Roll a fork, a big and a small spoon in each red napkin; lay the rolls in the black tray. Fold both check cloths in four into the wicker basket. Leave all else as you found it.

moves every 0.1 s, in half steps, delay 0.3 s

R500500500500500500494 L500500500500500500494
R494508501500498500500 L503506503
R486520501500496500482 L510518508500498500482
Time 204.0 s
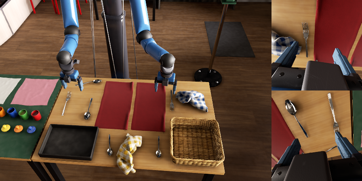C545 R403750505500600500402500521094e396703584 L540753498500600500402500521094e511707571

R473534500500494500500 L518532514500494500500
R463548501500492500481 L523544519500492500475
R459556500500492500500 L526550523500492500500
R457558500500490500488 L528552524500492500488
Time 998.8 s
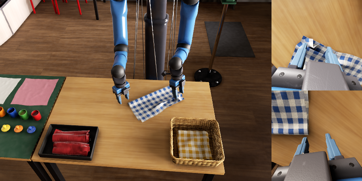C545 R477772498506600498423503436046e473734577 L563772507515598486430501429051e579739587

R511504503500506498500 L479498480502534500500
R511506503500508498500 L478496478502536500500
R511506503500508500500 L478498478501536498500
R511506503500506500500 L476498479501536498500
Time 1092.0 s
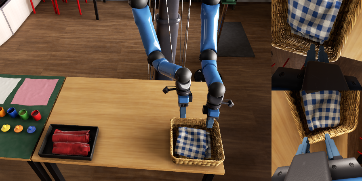C545 R559747449506597475490475404042e528719533 L593761439498598482510518598011e603715528

L494532493
L495534495502500500500
L497530497504500499500
L498526499
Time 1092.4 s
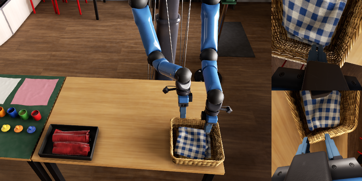C545 R559747449506597475490475404042e528719533 L592769437498599486510514599005e602711524

L499524502502500500500
L500522508502500500504
L500516510502500500497
L501512512502500500500
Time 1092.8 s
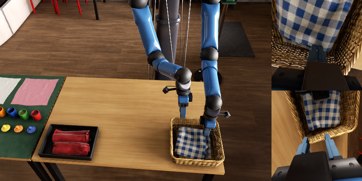C545 R559747449506597475490475404042e528719533 L591776436498599488510512599005e602707521

L502510516504500499500
L502508516504500499497
L502506516502500500506
L502506516
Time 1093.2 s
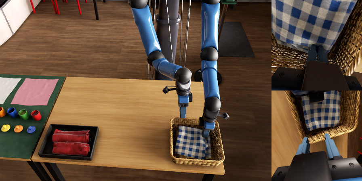C545 R559747449506597475490475404042e528719533 L591780438499599490510510599007e602707522

L503502514
L503496512
L502486508
L501474506498500500507
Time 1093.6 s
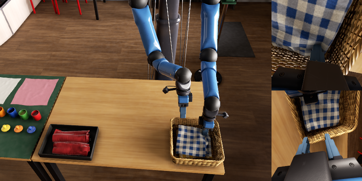C545 R559747449506597475490475404042e528719533 L592781441499600492510508599000e602711525

L503466505496500501500
L505462505496500501508
L507456504496500501500
L509450504494500501509
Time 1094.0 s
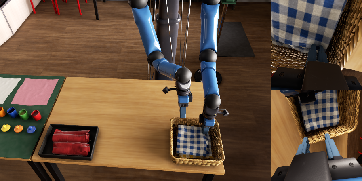C545 R559747449506597475490476404042e528719532 L592777443499600491510509599008e603716529

L511450503494500499500
L512452505494500499508
L509454504494500501500
L507458502494500501508
